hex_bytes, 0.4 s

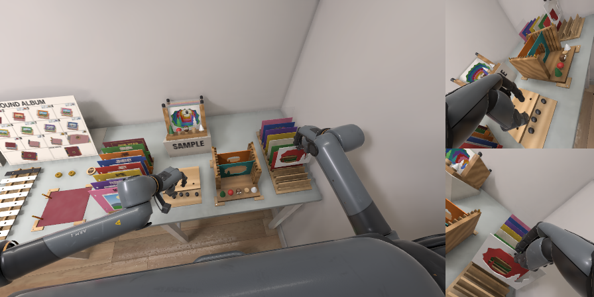R 305 577 414, 0 100 5, -16 -5 99, 0, tips 16 42 123, 24 54 125, 6 54 124, -13 40 61. L -170 639 263, 1 100 0, -45 0 -89, 12, tips 17 -26 123, 25 -67 124, 6 -43 74, -13 -40 66. Base. Head -8 55. Camera 777, 0 82 57, 100 0 0

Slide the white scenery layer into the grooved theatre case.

A3176347A6418227D2FFF8008008008008008008008008007FF8007D8800800800800800800DF1800800800800800800800800800800800800800800800800800
